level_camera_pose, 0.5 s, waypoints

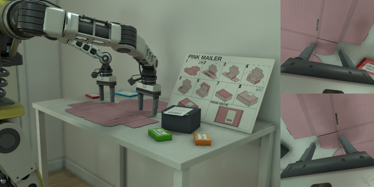R 33 345 1374, -3 100 4, -66 -5 75, 81. L -169 347 1603, 3 100 -4, -66 5 75, 80. Base. Camera 1172, 0 19 98, 100 0 0
R508586593497600504434495575081 L458587651503600496434505575080 B500500500

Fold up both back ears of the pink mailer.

R506590596 L461591648
